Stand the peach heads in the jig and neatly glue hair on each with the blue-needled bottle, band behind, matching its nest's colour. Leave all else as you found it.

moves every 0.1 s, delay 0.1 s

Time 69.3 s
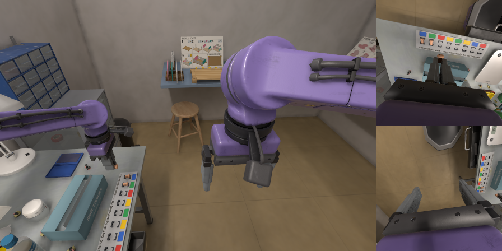C537 R519580306500600500400500493094e597531275 L430627356500600500506500400009e402543283

hold
hold
hold
hold
L500501500 B500500500
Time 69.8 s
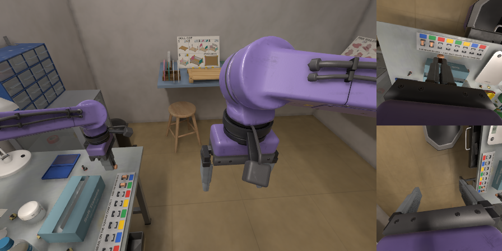C537 R519580306500600500400500493094e597531274 L430628356500600500507500400009e402543282

L499510499
L498522499
L497541498
L496557498e498522514
L495568497e498528517
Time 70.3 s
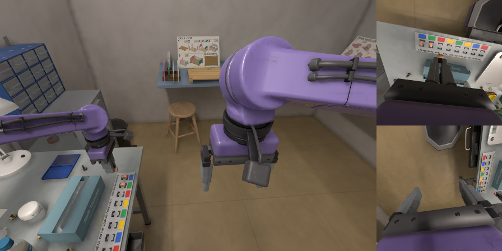C537 R519580306500600500400500493094e597531275 L429633356500600500507500400009e402544284

L494571497e498532518
L495561497e500529516
L496548497e501523512
L498529498e501514507
Le500507503
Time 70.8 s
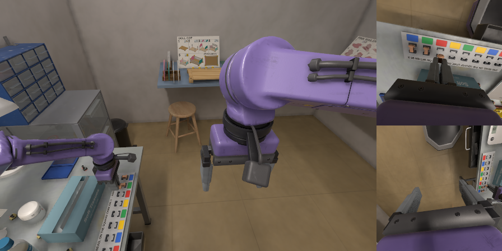C537 R519580306500600500400500493094e597531274 L427658354500600499507499400009e402555290

hold
hold
hold
L500503500
L500507501
L500509501
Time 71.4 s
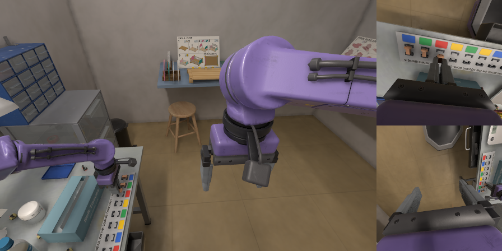C537 R519580306500600500400500493094e597531275 L427661354500600500507500400009e401557291

L500510501
L500509500
L500508499
L500505499
L500504500
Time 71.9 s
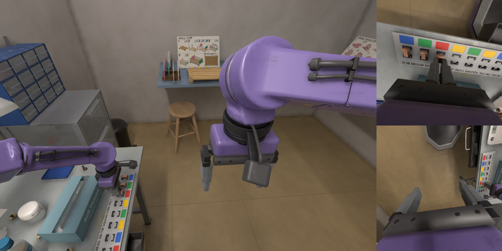C537 R519580306500600500400500493094e597531274 L427665354500600500507500400009e402559292

hold
hold
hold
hold
L500500500500500500511
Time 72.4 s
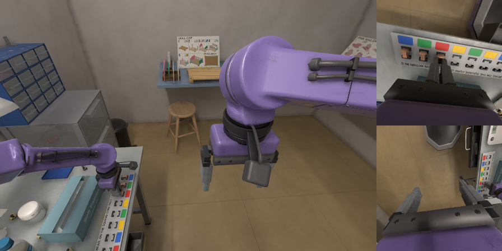C537 R519580306500600500400500493094e597531275 L427666355500600500507500400009e402560293

hold
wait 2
L500495499
L500487499
L500478500
L500471500e496485491
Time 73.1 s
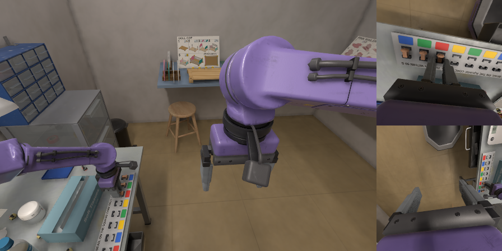C537 R519580306500600500400500493094e597531274 L427665354500600500507500400020e402559292

L500461500e495481488
L500447500e494475484
L500435500e494471480
L500428500e496469478
L500432500e498473480
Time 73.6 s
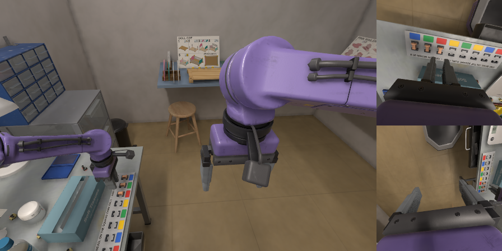C537 R519580306500600500400500493094e597531274 L427649354500600500507500400020e400551287

L500444499e500478484
L500461499e500486489
hold
L500491500
hold
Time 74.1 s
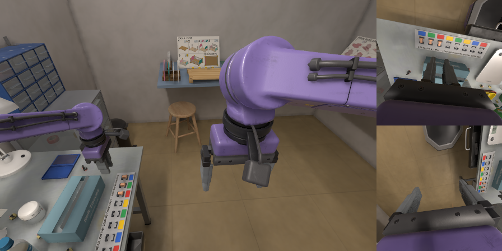C537 R519580306500600500400500493094e597531275 L427628354500600500507500400020e400543281

hold
hold
B500500502
B502500508
B504500517
B506500526
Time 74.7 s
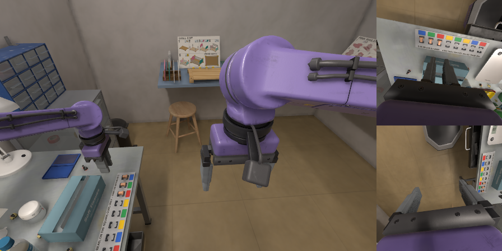C537 R519580306500600500400500493094e596531275 L427627354500600500507500400020e400542281

B508500535
L499500500 B510500543
R499500500 B512501551
L499500500500499500500 B514501558
L498500500 B515501565
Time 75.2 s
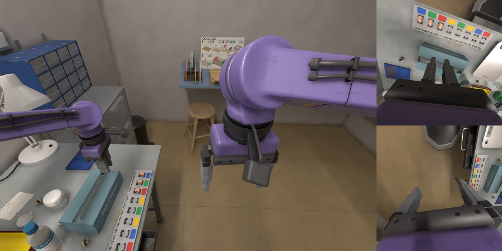C537 R519580306500600500400500493094e596531275 L427627354500600500507500400020e400542281

B517501571
R499500500 B518501577
L499500499 B519501581
B519502584
B520502587
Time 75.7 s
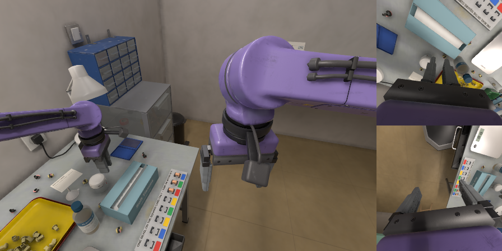C537 R519580306500600500400500493094e596531274 L426627354500600500508500400020e400542280

B520502588
R499500500 B521502588
B521502588
B520502587
B519502585
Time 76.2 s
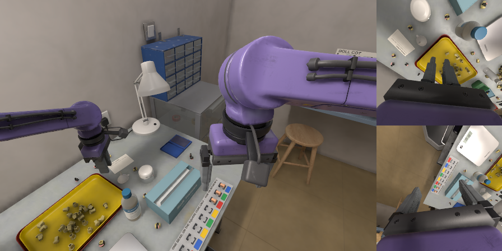C537 R519580306500600500400500493094e596531275 L426627354500600500508500400020e399542280

B519502582
B518502577
B516502572
B515502566
B514501560
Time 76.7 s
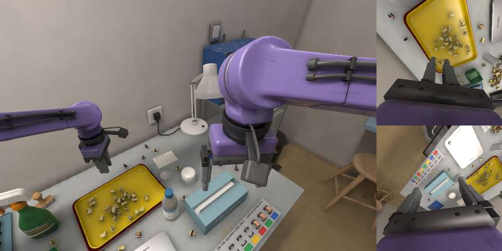C537 R519580306500600500400500493094e596531274 L426628354500600500507500400020e400542280

B512501552
L501499500 B510501545
R501499499 B508501537
L501499500 B506501528
B504501519
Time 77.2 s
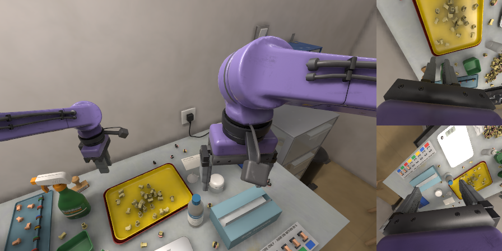C537 R519580306500600500400500493094e596531275 L426627354500600500507500400020e400542280

R502500499 L502500500 B502501511
hold
hold
L501499500
hold
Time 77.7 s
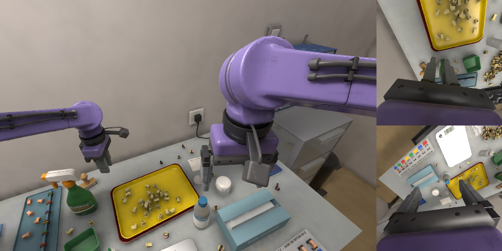C537 R519580306500600500400500493094e597531274 L427627354500600500507500400020e400542281

L500500500500501500500
L500500500
hold
hold
Le504497500 B500500500
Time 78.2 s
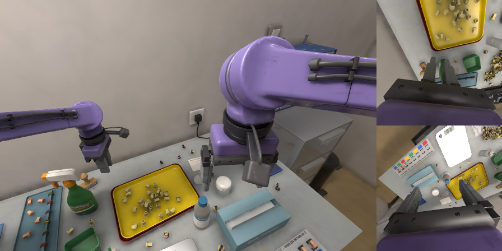C537 R519580306500600500400500493094e597531274 L427627354500600500507500400020e400542281

Le515488500
Le527480500
Le537475501
Le543476501
Le545479501
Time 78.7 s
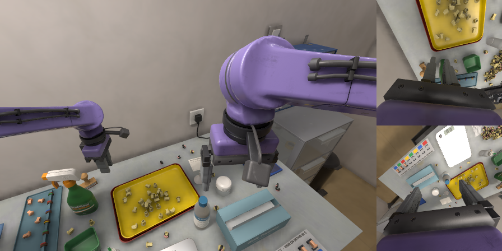C537 R519580306500600500400500493094e597531274 L427628354500600500506500400020e406538281

Le547482502
Le538488501
hold
hold
hold
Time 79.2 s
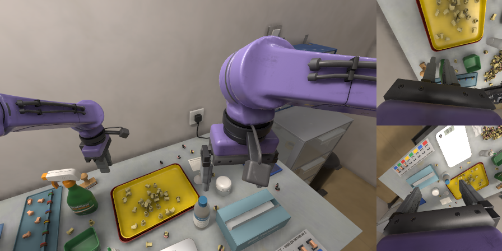C537 R519580306500600500400500493094e596531274 L427627354500600500507500400020e422531281

hold
hold
hold
L500500490500490500500
L499501478500479500500
L497501458500460500500
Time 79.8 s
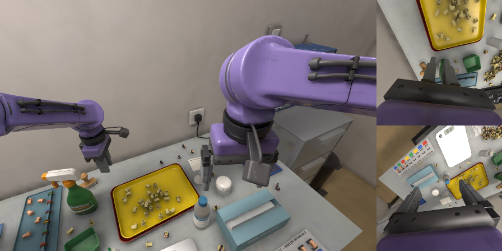C537 R519580306500600500400500493094e597531274 L427627354500600500508500400020e423531281

L496502442500446500500
L494501433500435500500
L492502431500430500500
L489503431499428500500e543478463
L485505431499428500500
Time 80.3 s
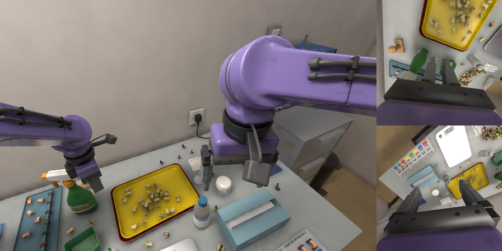C537 R519580306500600500400500493094e597531275 L425628334500600500569500428020e432520269

L477507430499430500500e543489471
L467509431499434500500e533493477
L452510440500450500500e518499491
L438511454500469500500e496502506
L426511475500497500500e474506520
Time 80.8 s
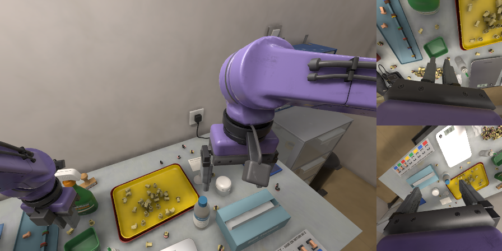C537 R519580306500600500400500493094e596531275 L415631307500600500599500511020e446515258

L419511494499521501500
L416510510499541501500
L416509521499554501500
L419507527500563501500
L424508529500567501500
